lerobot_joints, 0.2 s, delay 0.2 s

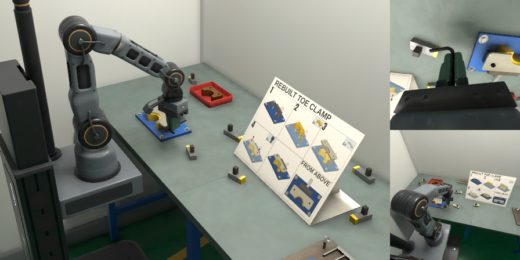R joints 8 -9 136 0 52 -25, 336 -41 93, 1 -1 -100, -29 96 -1, 5. Torso joints 429. Base. Camera -365 -1397 985, 43 74 -51, 86 -50 0
{"j1.pos": 8.3, "j2.pos": -8.8, "j3.pos": 136.5, "j4.pos": -0.4, "j5.pos": 51.8, "j6.pos": -25.2, "grip.pos": 5, "t1.pos": 429.3, "forward.pos": 0.0, "left.pos": 0.0, "turn_left.pos": 0.0}

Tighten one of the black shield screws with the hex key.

{"j1.pos": -1.1, "j2.pos": -8.4, "j3.pos": 136.1, "j4.pos": -0.1, "j5.pos": 52.1, "j6.pos": -51.4, "grip.pos": 0, "t1.pos": 429.3, "forward.pos": -0.1, "left.pos": 0.0, "turn_left.pos": 0.0}
